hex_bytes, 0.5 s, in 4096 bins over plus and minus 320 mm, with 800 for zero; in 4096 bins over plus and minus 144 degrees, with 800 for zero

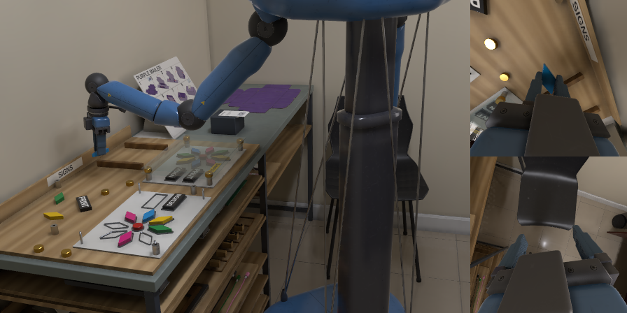R 559 566 2232, 9 87 49, 98 -16 12, 94. L -484 599 1739, -11 99 4, -46 -8 88, 27. Base. Camera 1533, -2 35 94, 100 5 0

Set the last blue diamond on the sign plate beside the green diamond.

7FF7FF7FD8008008000008027FE801800800800CAE6A39B0861
